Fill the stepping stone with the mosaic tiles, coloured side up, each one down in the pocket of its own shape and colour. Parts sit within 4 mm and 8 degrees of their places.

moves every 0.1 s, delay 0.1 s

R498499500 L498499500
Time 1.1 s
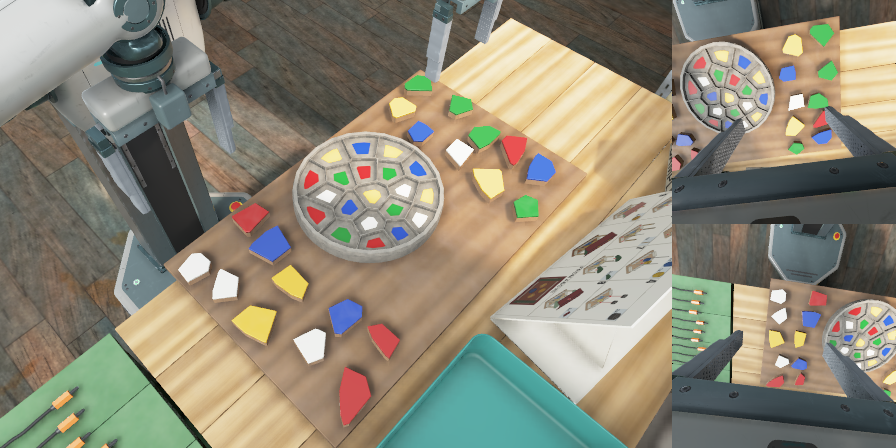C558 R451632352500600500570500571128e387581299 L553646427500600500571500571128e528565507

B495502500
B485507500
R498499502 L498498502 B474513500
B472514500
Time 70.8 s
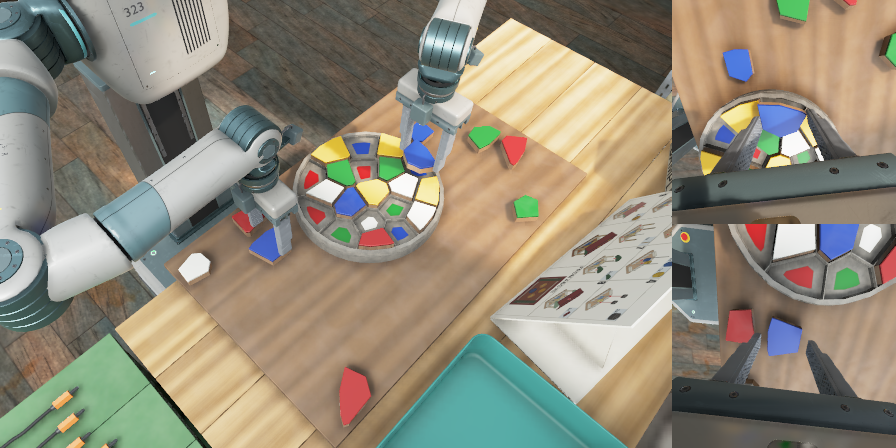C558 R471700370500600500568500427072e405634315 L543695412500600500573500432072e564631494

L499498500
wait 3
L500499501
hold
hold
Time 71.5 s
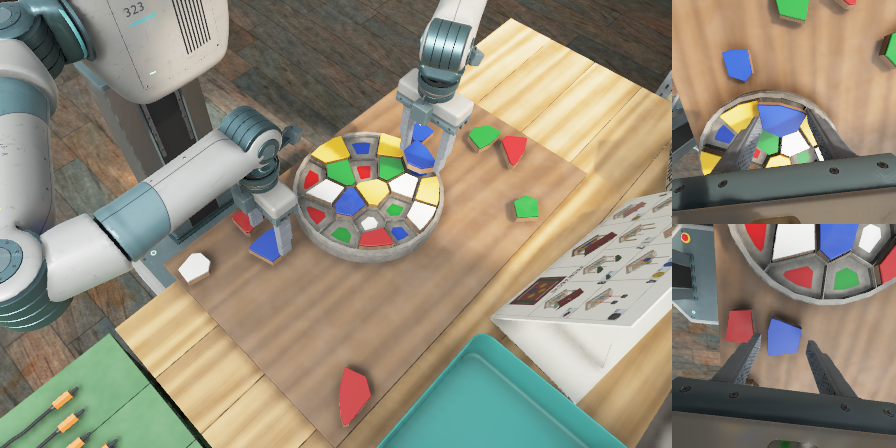C558 R471700369500600500568500427072e405634315 L543694412500600500573500432072e564631494

R499504501 L500501501
R499510500 L500504500
R499517500e501507501 L500508500500499500500
R500520500e501509501 L500511500
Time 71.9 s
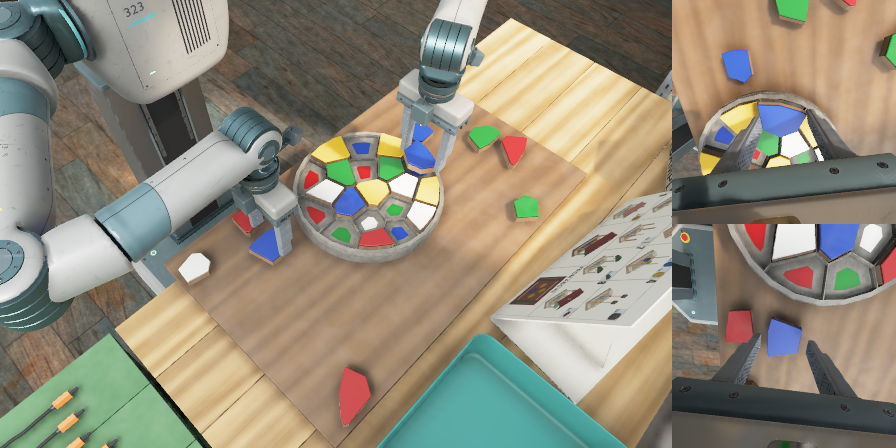C558 R471702370500600500568500427072e405635315 L544695412500600500573500432072e564631494

R500518501e501510501 L499511500
R499514501 L499510501
hold
R499502500500500500460 L499502501500500500510
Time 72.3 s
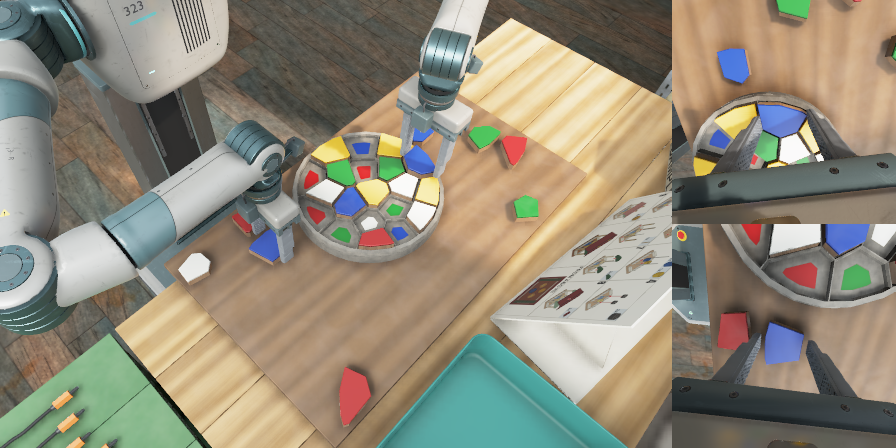C558 R471708370500600500568500427072e406638316 L544699412500600500574500433072e564633494

R499500500500500500460 L499500500500500500504
R499499500500500500460 L499499500
R499499500500500500490
R499498500500500500490
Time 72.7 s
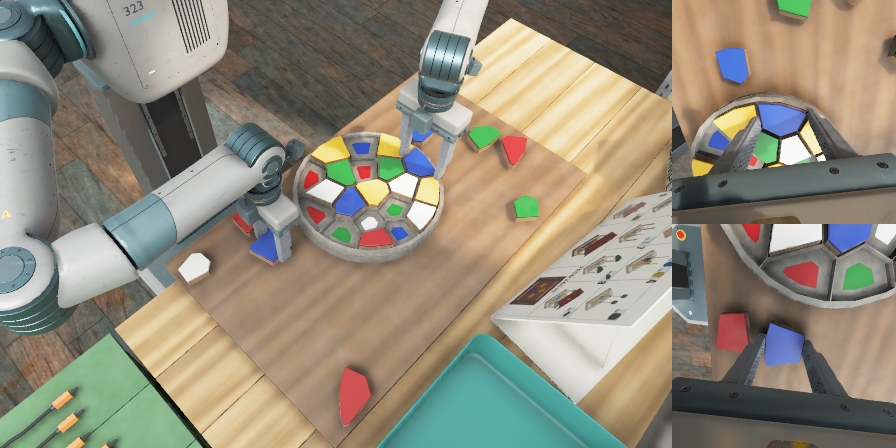C558 R471709369500600500568500427058e406639316 L544700412500600500574500433076e564634494

R499494500500500500490 L499495501
R500487501 L499492501
R502477504 L502486502500497499500
R505470508500502499500 L506483502500492500520
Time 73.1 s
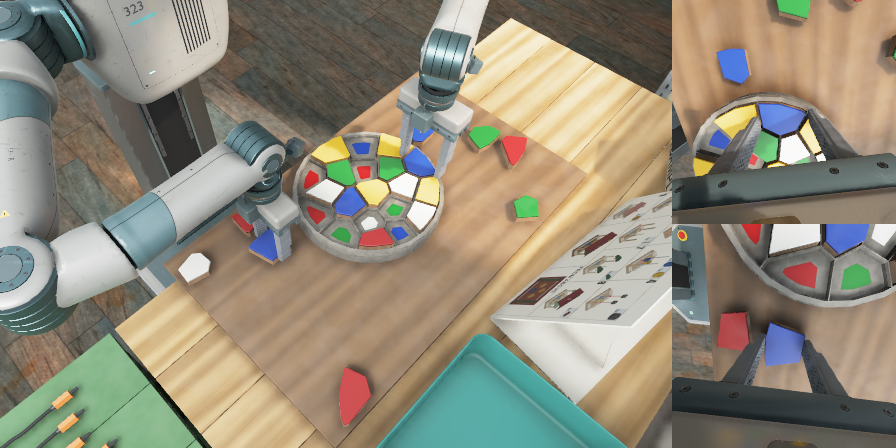C558 R471707369500600500568500427058e406638316 L544699412500600500574500433076e564633494

R512466518500506500500 L515483505500482500500
R520467527500510500500 L524486508500471500500
R528474538500513500500 L533491511500460499500
R533483545500515500500 L539495512500452499500
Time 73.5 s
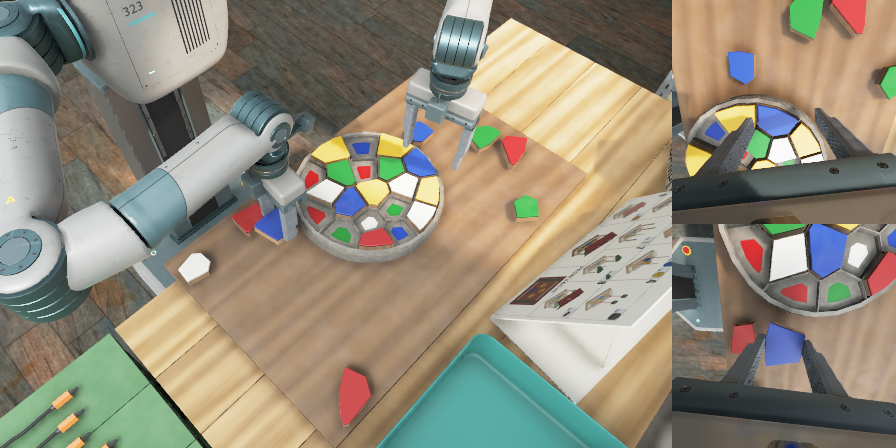C558 R476696376500600500562500422058e412632318 L550694414500600500588500452096e564631497

R536491549500516500500 L542498513500448500500e500498515
R537496549500517500500 L543499513500447500500e501499514
R537498549500517499500 L544499514500447499500e500499512
R537499549500517499500 L544499513500447499500e500501508
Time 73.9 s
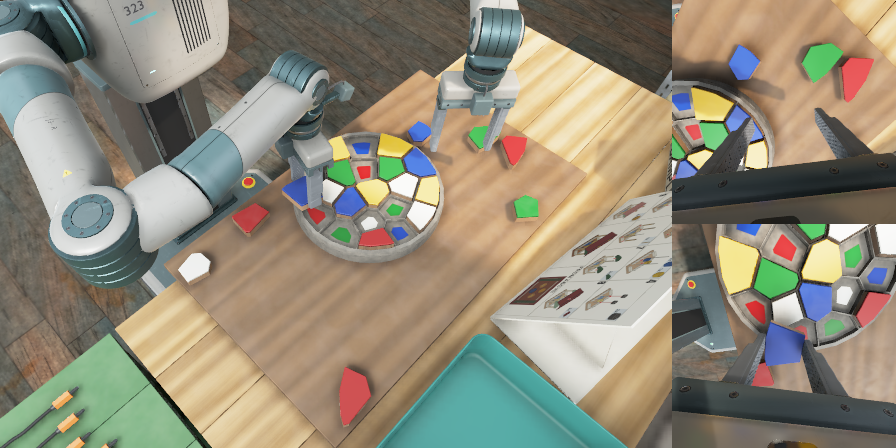C558 R488693392499600500546501411058e430629327 L565693418499600500599501511096e564630502

R536500549500517499500 L544499513500447499500e500501506
R536499548500517499500 L543499513500447499500e500501504
R536499548500517499500 L543500513500447499500e500501502
R535500548500517499500 L542502513500448499500e500502500
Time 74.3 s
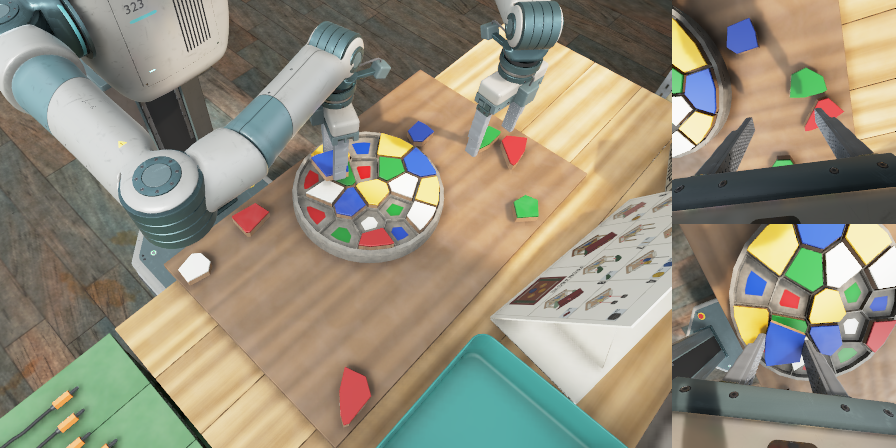C558 R500693407499600500529500404058e447628341 L578693422499600500578500562096e564630506

R532502544500515499500 L539508512500452499500e500503499
R528505538500513499500 L533514510500459499500
R520505527500510499500 L523516508500470499500
R512505517 L514515504500481499500
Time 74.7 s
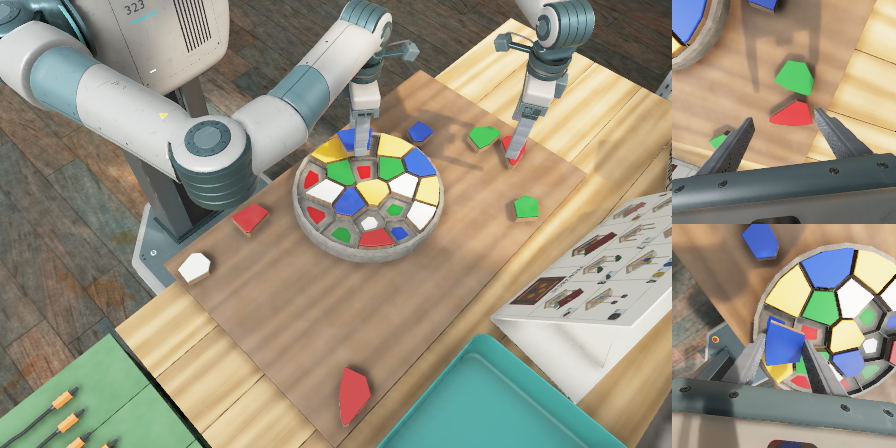C558 R513695424499600500509500400058e460629355 L594697427499600500526500597096e564631507

R505503508500503499500 L506508502500491499500
hold
hold
L499499500
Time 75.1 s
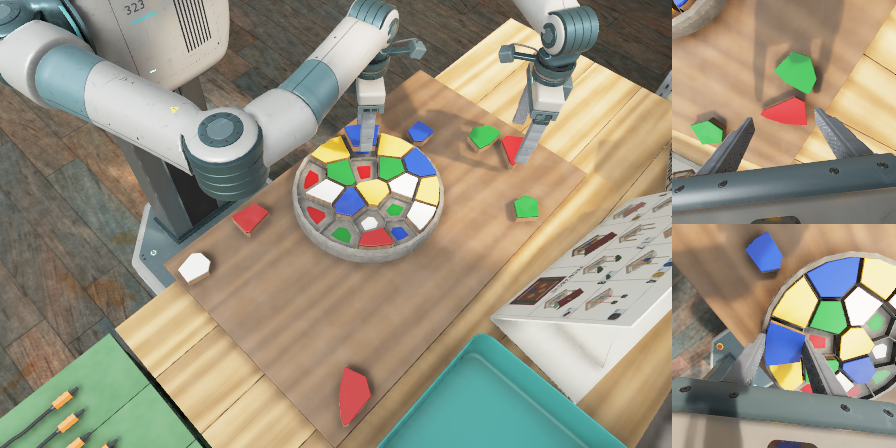C558 R515696427500600500505500400058e463630360 L597700428500600500514500599096e564633506

L499499500500500500500
hold
L498499500
R498502500 L497503500
R498505501 L497509500
